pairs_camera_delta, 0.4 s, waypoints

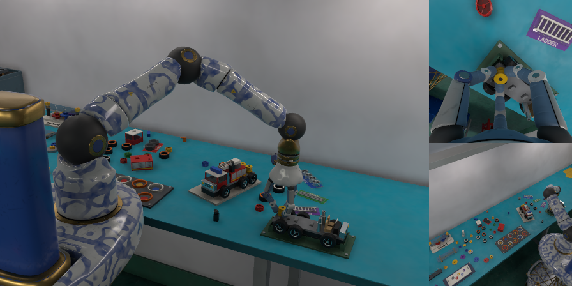R 193 188 1375, -5 92 39, 97 14 -22, 19, tips 0 -17 146, 15 8 144, -17 9 145. Base. Camera 757, 2 -92 -39

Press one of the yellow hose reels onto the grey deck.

position x=+0 y=+1 z=+0 rotation rx=+0.0 ry=+0.0 rz=+0.1 grip=+19 thumb thumb_x=+0 thumb_y=-9 thumb_z=+0 index index_x=+10 index_y=+7 index_z=+2 middle middle_x=-8 middle_y=+5 middle_z=+0 | base forward=+0 left=+0 turn_left=+0.0
